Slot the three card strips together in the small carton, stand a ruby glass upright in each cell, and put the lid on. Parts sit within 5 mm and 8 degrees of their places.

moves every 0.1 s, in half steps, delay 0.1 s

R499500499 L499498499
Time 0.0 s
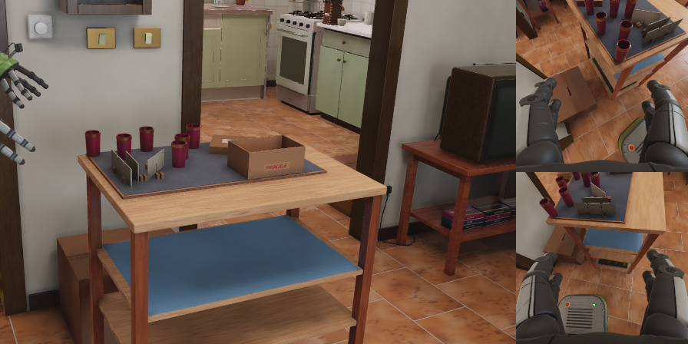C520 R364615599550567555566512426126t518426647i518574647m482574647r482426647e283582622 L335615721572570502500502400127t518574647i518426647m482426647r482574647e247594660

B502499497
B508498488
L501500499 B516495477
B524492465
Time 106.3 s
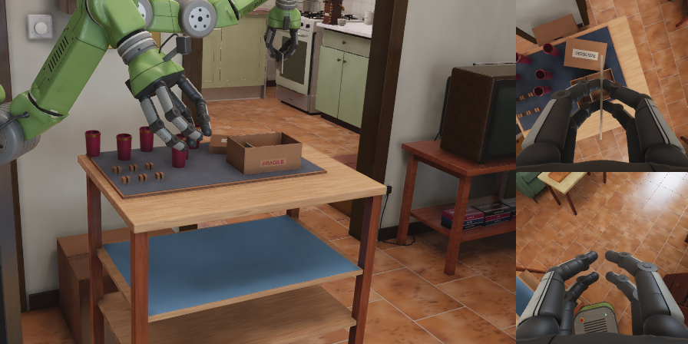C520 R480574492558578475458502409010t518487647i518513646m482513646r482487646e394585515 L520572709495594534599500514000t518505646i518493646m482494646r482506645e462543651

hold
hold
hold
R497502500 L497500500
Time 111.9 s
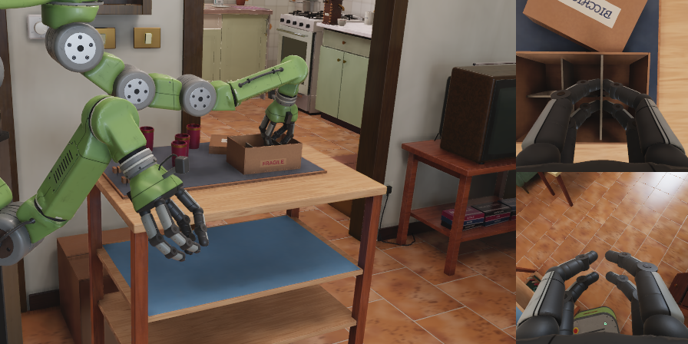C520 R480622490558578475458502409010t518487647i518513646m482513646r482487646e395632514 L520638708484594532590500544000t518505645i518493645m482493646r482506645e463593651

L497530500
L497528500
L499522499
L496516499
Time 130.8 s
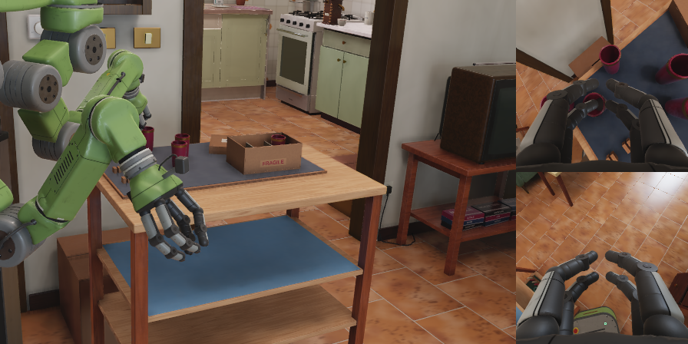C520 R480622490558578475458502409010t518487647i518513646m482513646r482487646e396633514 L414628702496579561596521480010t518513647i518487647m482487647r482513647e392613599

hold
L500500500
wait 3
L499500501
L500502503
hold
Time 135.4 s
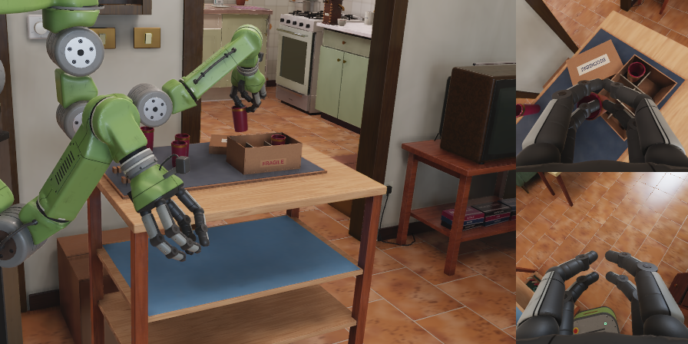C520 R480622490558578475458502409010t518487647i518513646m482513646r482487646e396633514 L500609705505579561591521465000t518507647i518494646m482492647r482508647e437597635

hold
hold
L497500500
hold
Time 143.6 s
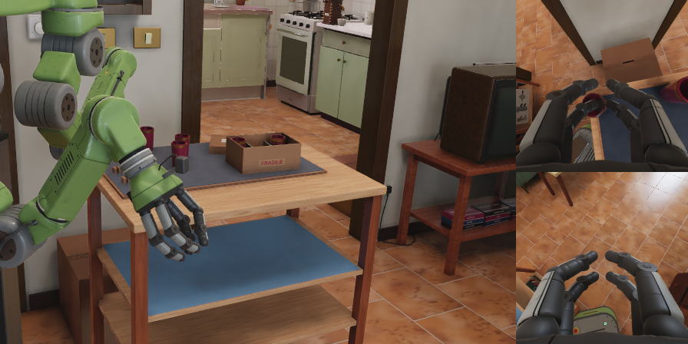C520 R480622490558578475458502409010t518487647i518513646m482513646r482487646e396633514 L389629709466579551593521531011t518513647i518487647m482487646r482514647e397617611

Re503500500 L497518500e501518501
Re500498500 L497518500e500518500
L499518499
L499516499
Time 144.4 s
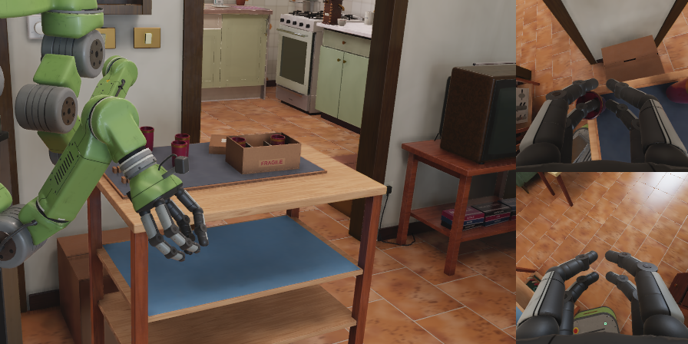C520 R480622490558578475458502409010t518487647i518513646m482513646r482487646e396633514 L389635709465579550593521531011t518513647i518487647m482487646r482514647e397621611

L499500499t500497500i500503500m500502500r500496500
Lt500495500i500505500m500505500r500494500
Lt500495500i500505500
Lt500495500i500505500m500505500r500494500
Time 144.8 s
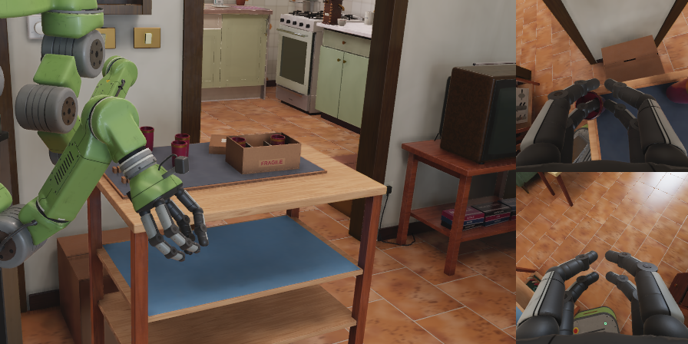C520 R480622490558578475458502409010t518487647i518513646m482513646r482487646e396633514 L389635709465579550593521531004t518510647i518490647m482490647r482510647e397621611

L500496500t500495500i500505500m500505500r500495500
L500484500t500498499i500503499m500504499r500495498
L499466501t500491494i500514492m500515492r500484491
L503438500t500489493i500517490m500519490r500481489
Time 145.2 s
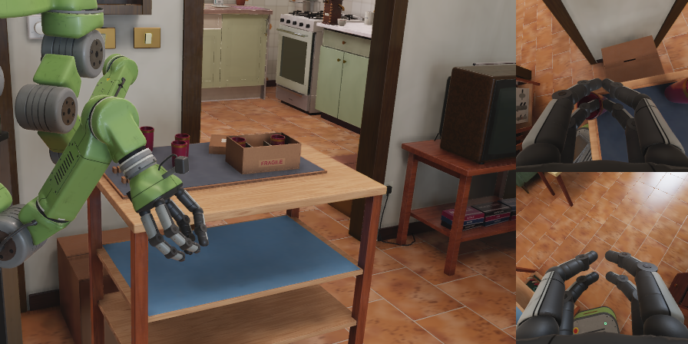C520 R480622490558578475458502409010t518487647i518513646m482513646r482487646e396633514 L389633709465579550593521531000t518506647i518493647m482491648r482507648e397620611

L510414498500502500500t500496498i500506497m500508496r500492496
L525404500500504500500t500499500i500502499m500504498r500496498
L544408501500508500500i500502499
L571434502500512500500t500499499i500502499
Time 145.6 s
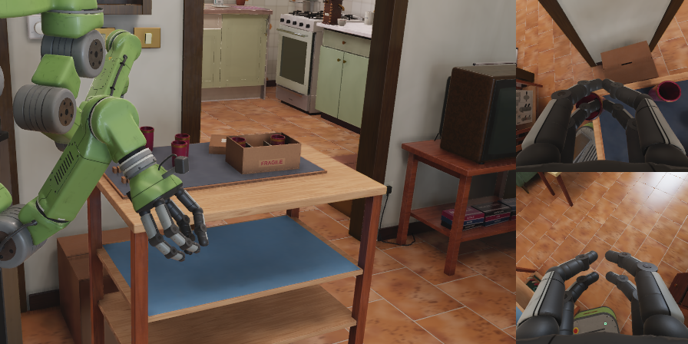C520 R480622490558578475458502409010t518487647i518513646m482513646r482487646e396633514 L392617710466579551593521530000t518506646i518494646m482492647r482507647e399614617

L592462503500516500500
L603484502499518499500
L606496502499518499500
L605500501500518500500
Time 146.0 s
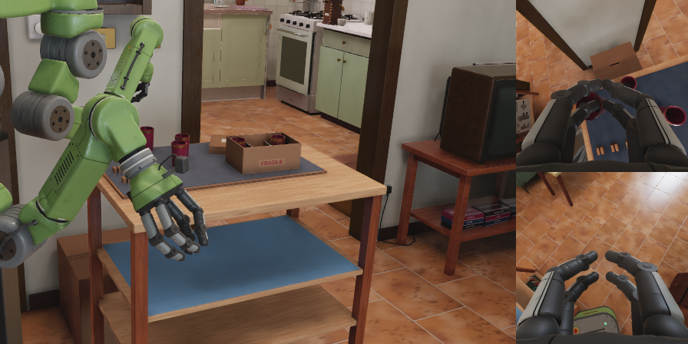C520 R480622490558578475458502409010t518487647i518513646m482513646r482487646e396633514 L414608710472579555596522518000t518507646i518493646m482491647r482507647e404611626

L605498501501518499500
L605500501500518497500
L605500501499520499500t500498500i500503499
L606500502500520500500
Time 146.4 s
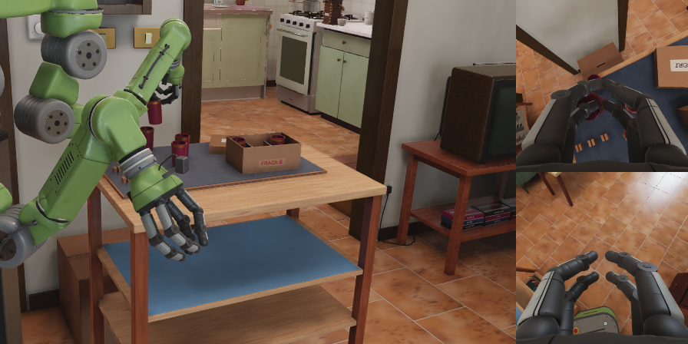C520 R480622490558578475458502409010t518487647i518513646m482513646r482487646e396633514 L438608711479579558597522505000t518507646i518493646m482491647r482507647e411608630

L606498502501520499500
L605498501500518497500t500498499
L606500502500518497500
L606500502500520497500
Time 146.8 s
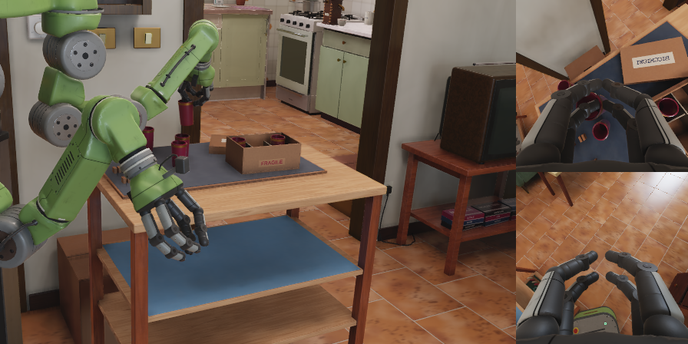C520 R480622490558578475458502409010t518487647i518513646m482513646r482487646e396633514 L462608711487579560597522492000t518506646i518493646m482491647r482507647e421605634

L606498502500520497500t500498499
L605498501501520499500
L603500502501520499500
L605500504500520497500
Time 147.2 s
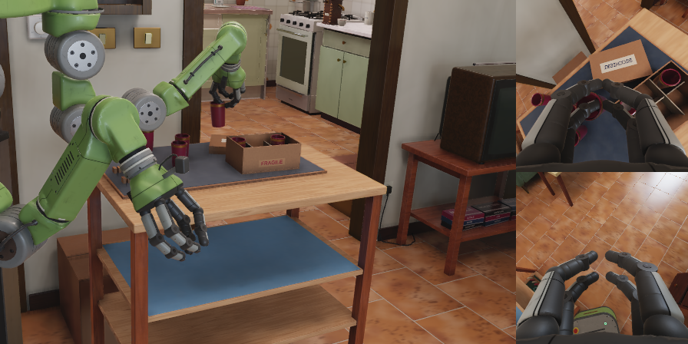C520 R480622490558578475458502409010t518487647i518513646m482513646r482487646e396633514 L486608712496579561595522478000t518506646i518493646m482491647r482507647e433601637

L603498502500520497500
L595498503501518499500
L581500503501516499500
L551506502
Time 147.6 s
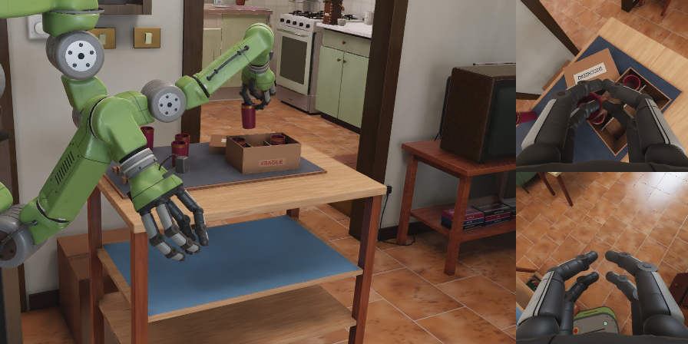C520 R480622491558578475458502409010t518487647i518513646m482513646r482487646e396633514 L508608712504579561591522466000t518506646i518493646m482491647r482507647e445595641

L524510501501506496500
L506510500
L497506500
L497500500500500500500
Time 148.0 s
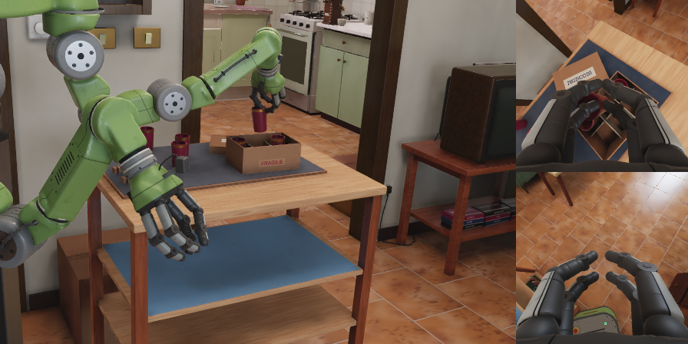C520 R480622490558578475458502409010t518487647i518513646m482513646r482487646e396633514 L514610712507579561590521463000t518506646i518493646m482491647r482507647e448594641

L497498500
hold
hold
hold
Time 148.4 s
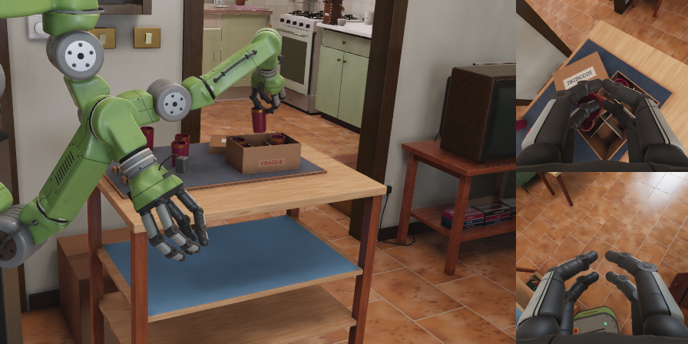C520 R480622490558578475458502409010t518487647i518513646m482513646r482487646e396633514 L514610713507579561590521463000t518506646i518493646m482491647r482507647e448594641

hold
L497496497
L497494497
hold
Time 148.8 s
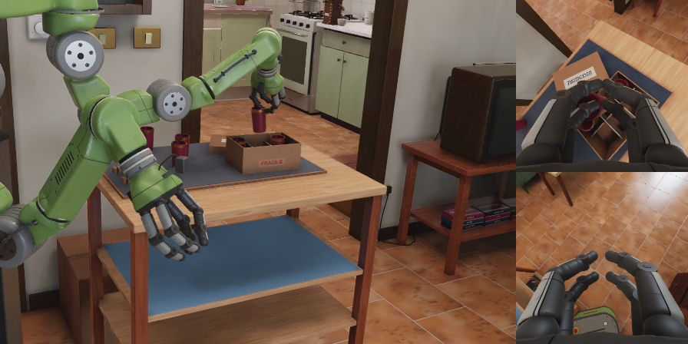C520 R480622490558578475458502409010t518487647i518513646m482513646r482487646e396633514 L514610712507579561590521463000t518506646i518493646m482491647r482507647e448594641

hold
hold
L499510499
L499524499
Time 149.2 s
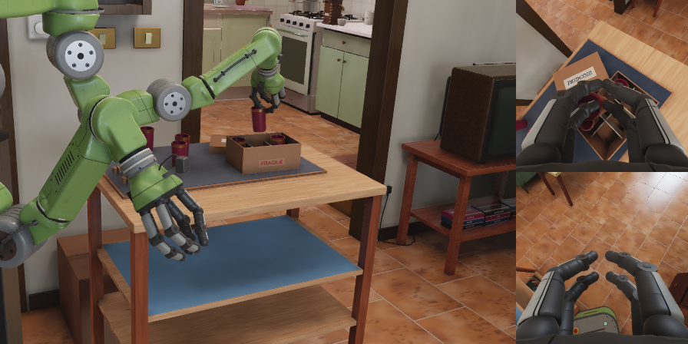C520 R480622490558578475458502409010t518487647i518513646m482513646r482487646e396633514 L514610712507579561590521463000t518506646i518493646m482491647r482507647e448594641

L497540500
L497554500
L499560499
L497558497
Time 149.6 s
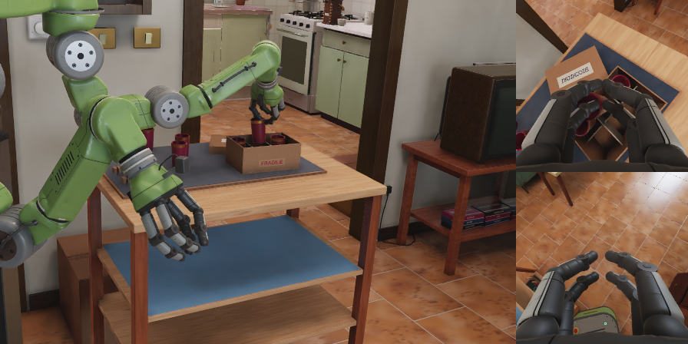C520 R480622490558578475458502409010t518487647i518513646m482513646r482487646e396633514 L514621713507579561590521463000t518506646i518493646m482491647r482507647e447599641

L497550497
L497544497
L499528499
L499518499
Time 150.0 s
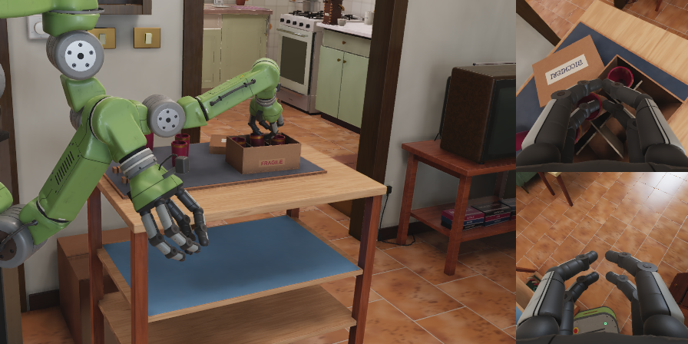C520 R480622490558578475458502409010t518487647i518513646m482513646r482487646e396633514 L514632713507579561590521463000t518506646i518493646m482491647r482507647e445604639

L500508497
L504504496
L506502494
L504502496
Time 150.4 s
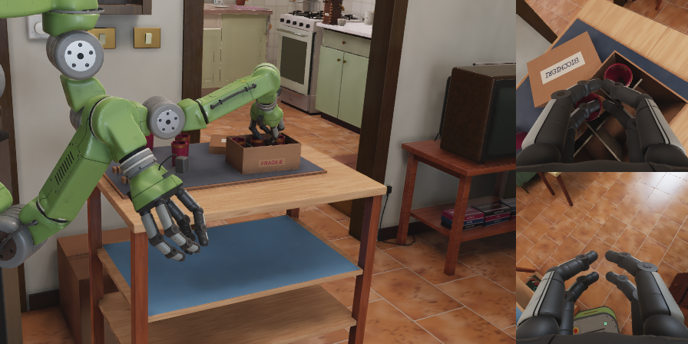C520 R480622490558578475458502409010t518487647i518513646m482513646r482487646e396633514 L515634712507579561590521463000t518506646i518493646m482491646r482507647e445605639

hold
L499500499
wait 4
Lt500499499m500504498r500496498
Lt500502500i500499500m500500499r500500499
Lt500505500i500495500m500497500r500505500
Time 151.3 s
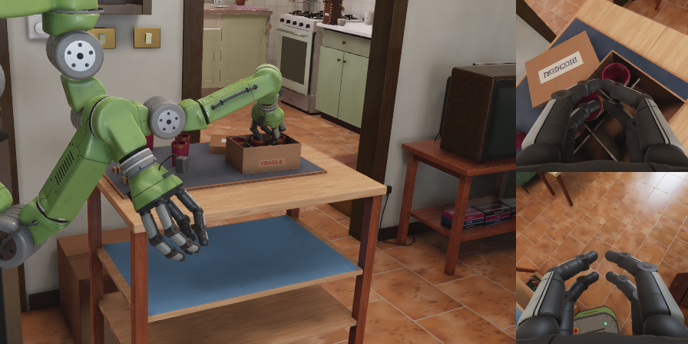C520 R480622490558578475458502409010t518487647i518513646m482513646r482487646e396633514 L516635712507579561590521463000t518507646i518493646m482491646r482507646e445605639

Lt500506501i500494501m500496501r500506501
Lm500496501r500506501
Lm500498500r500503500
L497490500r500501500
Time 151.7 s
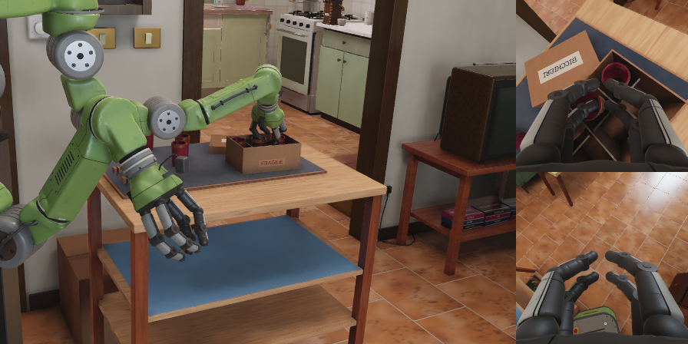C520 R480622490558578475458502409010t518487647i518513646m482513646r482487646e396633514 L516635712507579561590521463009t518512647i518488646m482488647r482512647e445605639

L496478499
L497466497
L497456497
L483458492500502500500
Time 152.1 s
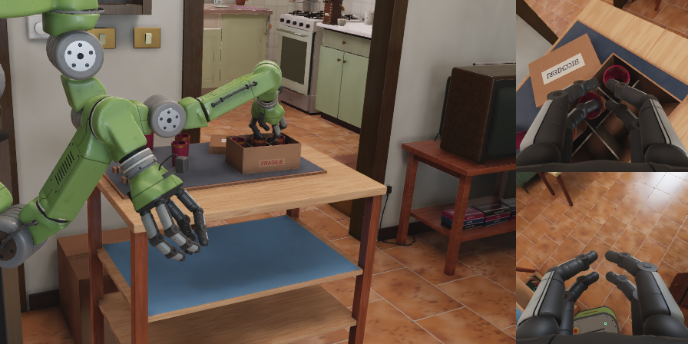C520 R480622490558578475458502409010t518487647i518513646m482513646r482487646e396633514 L515631712507579561590521463010t518513647i518487647m482487646r482513647e446604639

L457472481500506500500
L439484474500508500500
L430494469500508500500
L442504474500506500500
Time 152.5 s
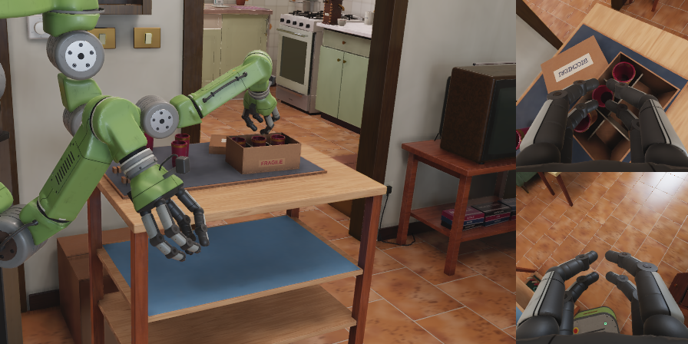C520 R480622490558578475458502409010t518487647i518513646m482513646r482487646e396633514 L508625709510579561589521459010t518513647i518487647m482487646r482513647e439605637

L464514485
L484516493
L496512499
L499506499
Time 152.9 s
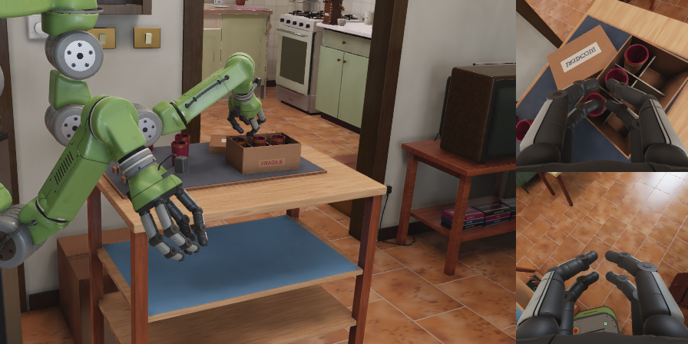C520 R480622490558578475458502409010t518487647i518513646m482513646r482487646e396633514 L500627705512579560588520457010t518513647i518487647m482487646r482513647e431610633

hold
hold
hold
hold
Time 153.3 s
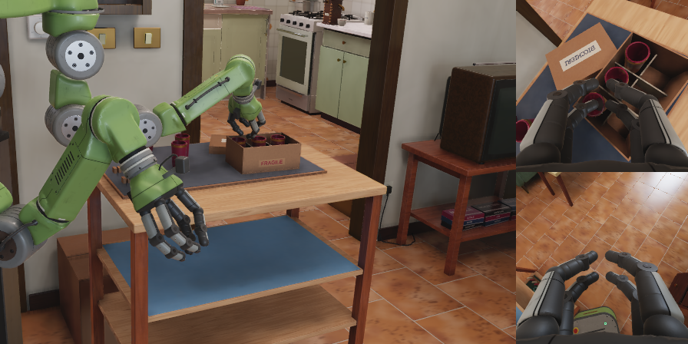C520 R480622490558578475458502409010t518487647i518513646m482513646r482487646e396633514 L500628705511579560588521457010t518513647i518487647m482487646r482513647e431610633

hold
hold
L500500500
hold
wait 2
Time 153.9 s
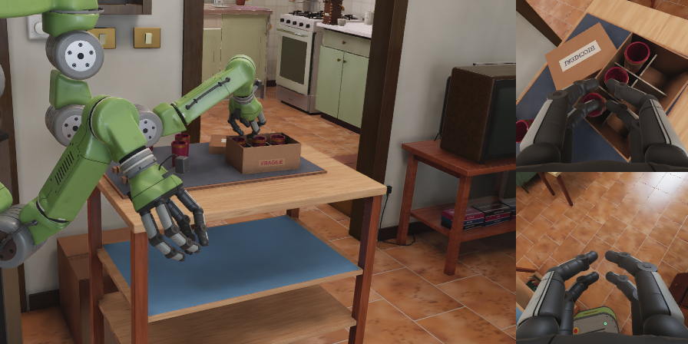C520 R480622490558578475458502409010t518487647i518513646m482513646r482487646e396633514 L500628705511579560588521457010t518513647i518487647m482487646r482513647e432610633

L497504500500502500500
L497512500
L497518500
L497520500
L499518499
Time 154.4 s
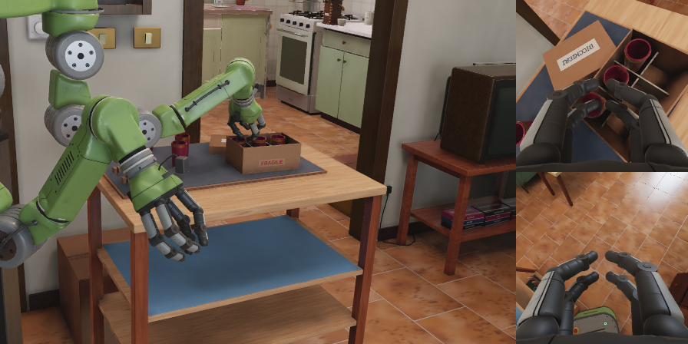C520 R480622490558578475458502409010t518487647i518513646m482513646r482487646e396633514 L500631705511579560587521456010t518513647i518487647m482487646r482513647e431611633

L499514499
hold
hold
L497498497
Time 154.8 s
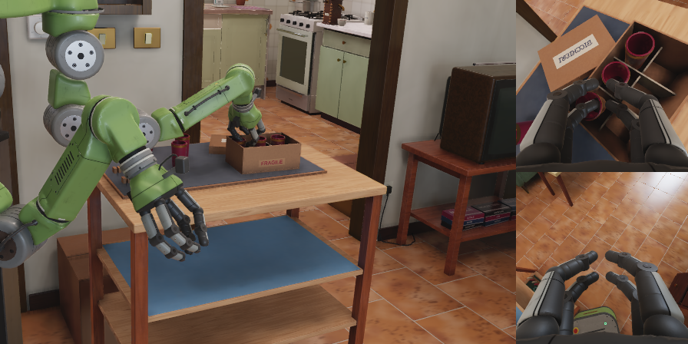C520 R480622490558578475458502409010t518487647i518513646m482513646r482487646e396633514 L500634705511579560587521456010t518513647i518487647m482487646r482513647e430613632

hold
Lt500497500i500503500m500502500r500497500
Lt500494500i500505500m500504500r500495500
Li500506500m500504500r500495500
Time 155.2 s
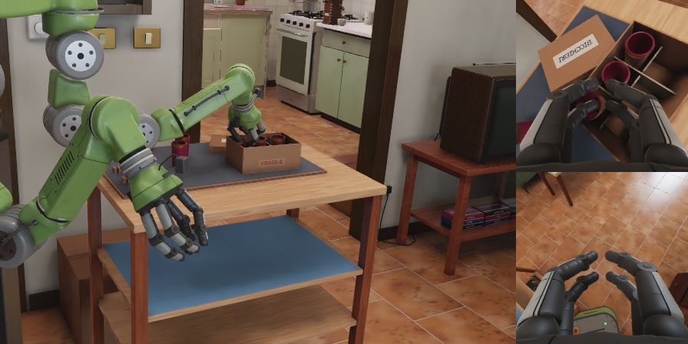C520 R480622490558578475458502409010t518487647i518513646m482513646r482487646e396633514 L500634705512579560587521456009t518513647i518488647m482487646r482513647e430613632

Lt500494500i500506500m500505500r500495500
Lm500505500r500495500
L500494500t500499499i500502499m500501499r500498499
L501492499t500496498i500506497m500505498r500495498
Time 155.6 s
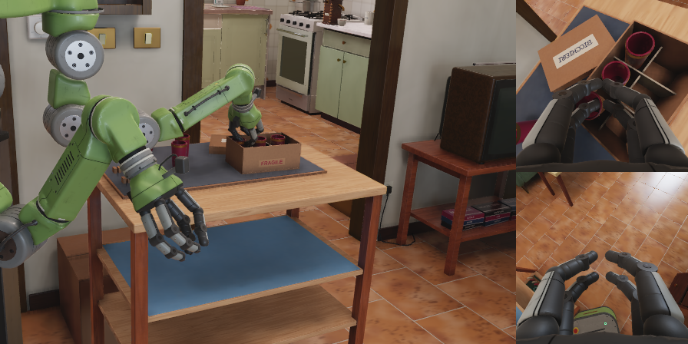C520 R480622490558578475458502409010t518487647i518513646m482513646r482487646e396633514 L500634705512579560587521456000t518506647i518493648m482491647r482508647e430613632

L506494497m500505497r500495497
L507498496t500496498
L503504497
L499506499
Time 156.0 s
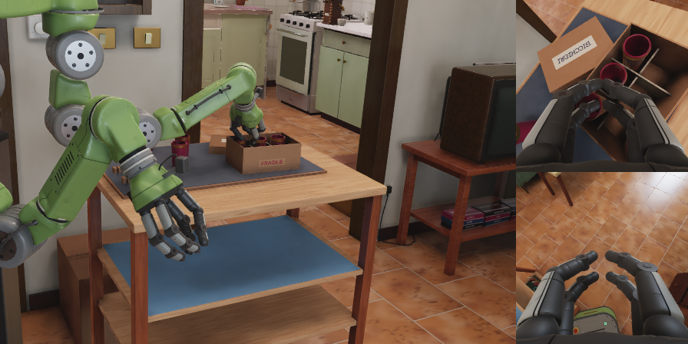C520 R480622490558578475458502409010t518487647i518513646m482513646r482487646e396633514 L501634705512579560587521456000t518506647i518494647m482492646r482507647e431612632

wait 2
Lt500497498
hold
L497502500
Lt500497499i500504498
hold
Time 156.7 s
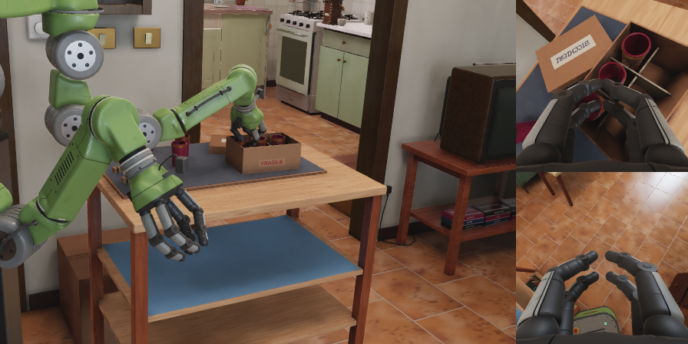C520 R480622490558578475458502409010t518487647i518513646m482513646r482487646e396633514 L501635705512579560587521456000t518507646i518494646m482492646r482507646e431613632

hold
Lt500498499i500503499m500503499r500496499
Lt500502499i500499499m500500499r500500499
Lt500506500i500494500m500496500r500504500
Lt500507500i500493500m500496500r500506500
Lm500496501
hold
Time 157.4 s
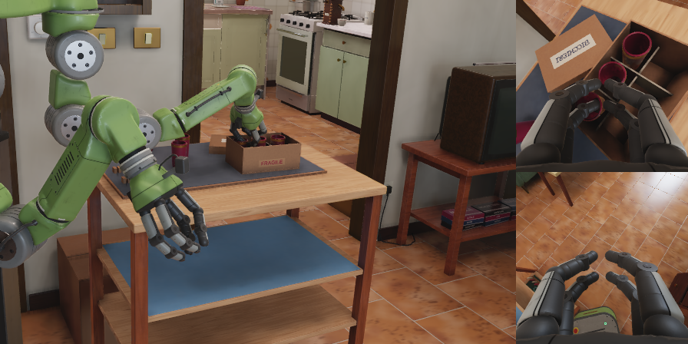C520 R480622490558578475458502409010t518487647i518513646m482513646r482487646e396633514 L501635705511579560587521456007t518512646i518490646m482489646r482510646e431613632

L497488497
L497474497t500499500
L494462500
L487454502501498499500
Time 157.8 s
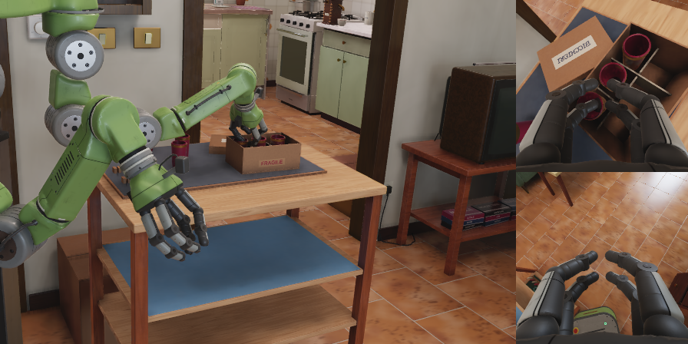C520 R480622490558578475458502409010t518487647i518513646m482513646r482487646e396633514 L501633705512579560587521456012t518514646i518487646m482487646r482513646e431612632

L466456506499492496500
L435466515496486493500
L410478521494482489500
L396486525496480487500e446514495
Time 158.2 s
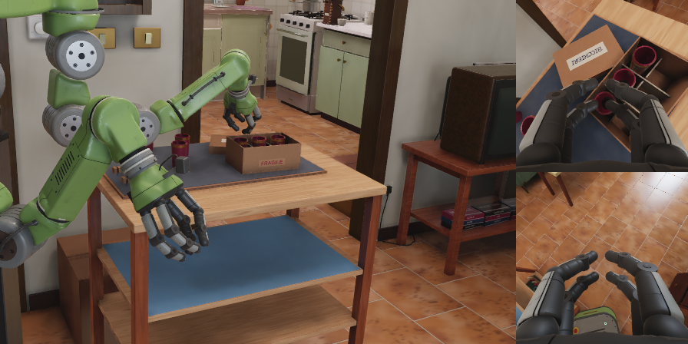C520 R480622490558578475458502409010t518487647i518513646m482513646r482487646e396633514 L494624706511579560590517461011t518513646i518487646m482487646r482513646e428609633

L393490527496478487500e448518494
L393494527496478487500
L394494526497478486500
L393496525497478486500
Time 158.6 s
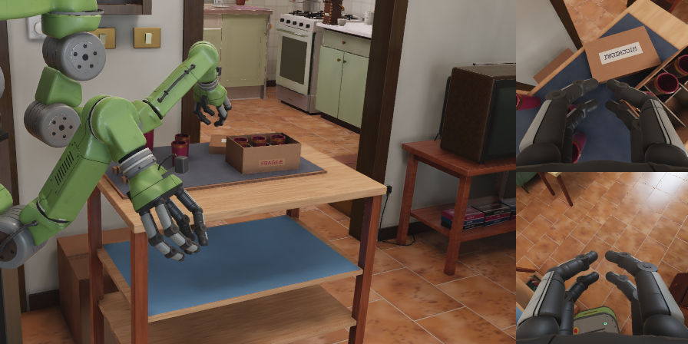C520 R480622490558578475458502409010t518487647i518513646m482513646r482487646e396633514 L471622712510580559597506475011t518513646i518487646m482487646r482513646e417612631

L392498526497478486500
L392498526498478487500
L394498526498478487500
L399500524498478487500
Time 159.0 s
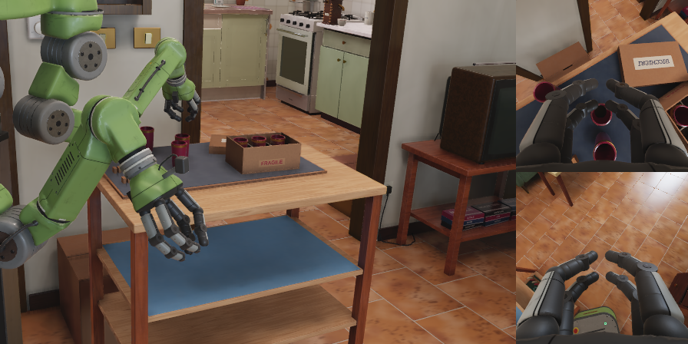C520 R480622490558578475458502409010t518487647i518513646m482513646r482487646e396633514 L448622718510580559599495490011t518513646i518487646m482487646r482513646e407614628

L406504523500480489500
L413506521503482489500
L418512518501482490500
L427516515500484492500
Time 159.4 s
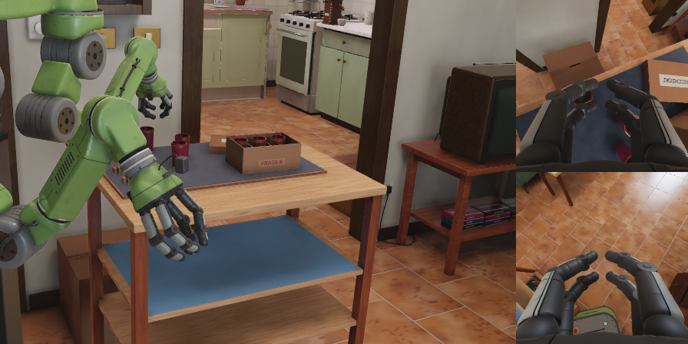C520 R480622490558578475458502409010t518487647i518513646m482513646r482487646e396633514 L427623723509580560599485505011t518513646i518487646m482487646r482513646e401615625

L445520514501488493500
L468524508501494496500
L484522502
L494514500500498500500
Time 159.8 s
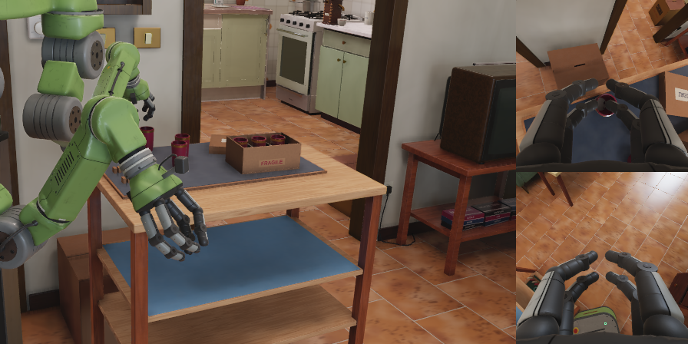C520 R480622490558578475458502409010t518487647i518513646m482513646r482487646e396633514 L415627726508579561597479514011t518513646i518487646m482487646r482513646e399617623

hold
hold
hold
hold
L499506499
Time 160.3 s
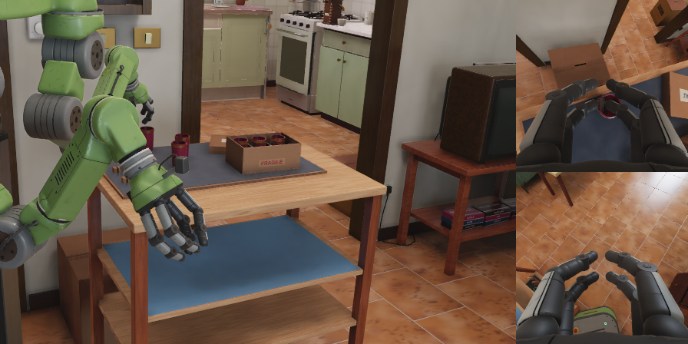C520 R480622490558578475458502409010t518487647i518513646m482513646r482487646e396633514 L415629726508579561597479515011t518513646i518487646m482487646r482513646e399618623

L500514497
L500520497
L499520499
L500518500
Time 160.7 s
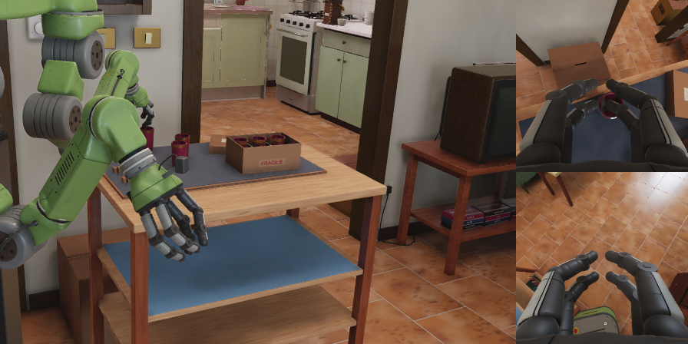C520 R480622490558578475458502409010t518487647i518513646m482513646r482487646e396633514 L415633726508579561597479515011t518513646i518487646m482487646r482513646e399619621

L499516499
hold
L497502500
hold
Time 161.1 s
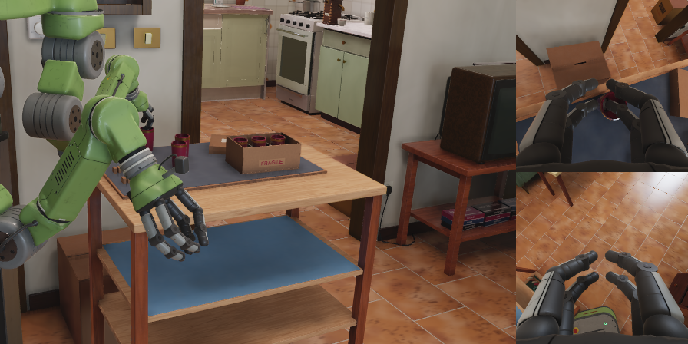C520 R480622490558578475458502409010t518487647i518513646m482513646r482487646e396633514 L415635726508579561597479515011t518513646i518487646m482487646r482513646e399620620

hold
Lt500498500i500502500m500502500r500498500
Lt500496500i500505500m500505500r500496500
hold
Lt500496500i500505500m500505500r500496500
Lt500496500i500505500m500505500r500496500
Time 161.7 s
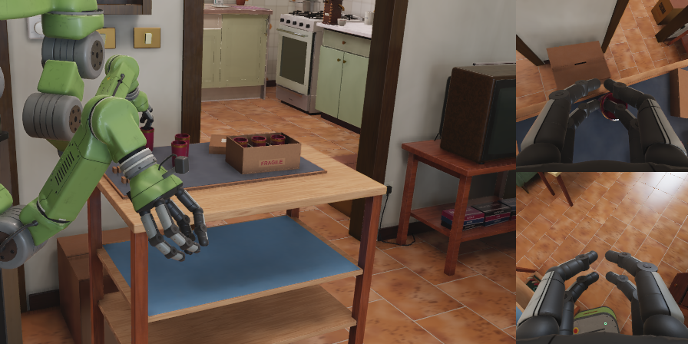C520 R480622490558578475458502409010t518487647i518513646m482513646r482487646e396633514 L415635726508579561597479515003t518509646i518491647m482491647r482510646e399620620

Lt500496500i500505500m500502500r500496500
L499496499t500499500i500503499m500504499r500497499
L499486499t500492496i500514493m500515493r500486493
L501470499t500497498i500506497m500507497r500494497
